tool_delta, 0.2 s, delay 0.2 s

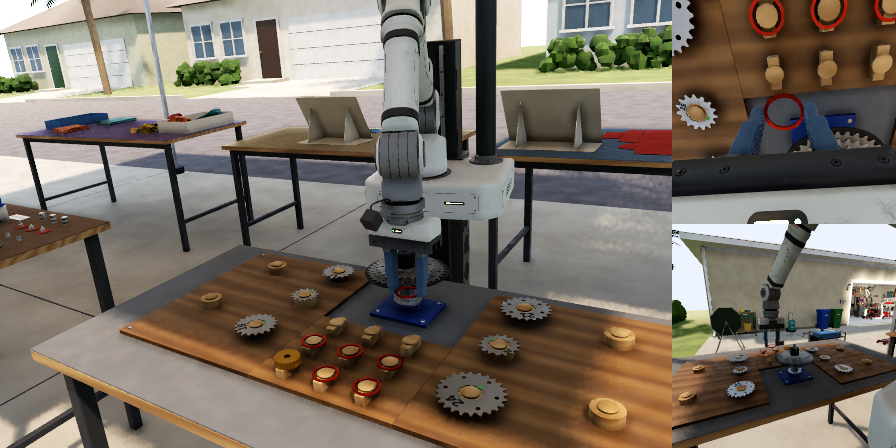R 86 406 852, 0 100 -1, -82 1 57, 42. Base. Camera 514, -3 32 95, 100 9 0

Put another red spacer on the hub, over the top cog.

R424543450500500500490 B500500500
